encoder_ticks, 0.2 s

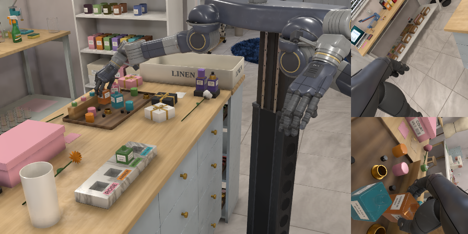R joints 68 75 90 40 -38 -89 -140, 224 -771 80, 14 -36 -92, 95 31 2, 41, tips 16 19 124, 24 75 125, 6 75 125, -10 40 62, -21 40 56. L joints 92 79 -42 112 87 -102 13, 356 398 350, 0 0 -100, -100 0 0, 96, tips 15 12 123, 21 -106 124, 4 -106 125, -13 -107 122, -28 -104 102. Torso joints 687. Base. Camera 1103 858 737, -58 -71 -40, -77 64 -3
2822,2904,3074,2507,1620,1033,460,41,16,19,124,24,75,125,6,75,125,-10,40,62,-21,40,56,3096,2949,1566,3326,3039,884,2199,96,15,12,123,21,-106,124,4,-106,125,-13,-107,122,-28,-104,102,687,0,0,2048

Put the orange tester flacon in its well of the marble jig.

2771,2964,3070,2603,1589,964,471,26,17,40,120,23,63,123,5,63,122,-10,40,59,-21,40,54,3096,2948,1565,3326,3038,885,2197,96,15,12,123,21,-106,124,4,-106,125,-13,-107,122,-28,-104,102,687,0,0,2048
